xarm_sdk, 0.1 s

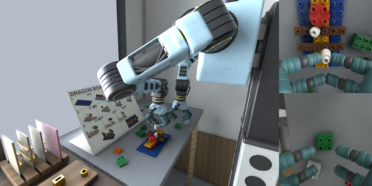R 236 -138 36, 1 1 -100, 100 7 1, 28, tips 19 -22 109, 19 22 109, -19 22 109, -19 -22 109. L 290 44 62, 0 1 -100, 100 0 0, 10, tips 19 13 109, 19 -13 109, -19 -6 106, -19 7 106. Base. Camera 11 646 421, 52 -81 -26, -84 -54 0
right.set_servo_cartesian([236.2, -138.3, 35.5, 179.5, -0.4, 94.0])
right.set_gripper_position(214)
right.move_thumb(18.6, -22.1, 109.0)
right.move_index(18.6, 22.2, 109.3)
right.move_middle(-18.6, 21.8, 109.1)
right.move_ring(-18.6, -21.7, 109.1)
left.set_servo_cartesian([290.2, 44.2, 61.8, 180.0, -0.6, 90.2])
left.set_gripper_position(75)
left.move_thumb(18.5, 13.2, 108.5)
left.move_index(18.6, -12.9, 108.8)
left.move_middle(-18.6, -6.2, 105.6)
left.move_ring(-18.6, 6.6, 105.7)
base.move(0.0, 0.0, 0.0)

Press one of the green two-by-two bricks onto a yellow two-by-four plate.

right.set_servo_cartesian([236.7, -140.8, 33.8, 179.7, -0.1, 94.0])
right.set_gripper_position(213)
right.move_thumb(18.6, -22.1, 109.2)
right.move_index(18.6, 22.1, 109.4)
right.move_middle(-18.6, 22.0, 109.2)
right.move_ring(-18.6, -22.0, 109.2)
left.set_servo_cartesian([288.7, 42.9, 60.8, 180.1, -0.2, 91.2])
left.set_gripper_position(0)
left.move_thumb(18.5, 8.0, 105.2)
left.move_index(18.6, -4.4, 102.8)
left.move_middle(-18.6, -4.1, 104.3)
left.move_ring(-18.6, 4.6, 104.3)
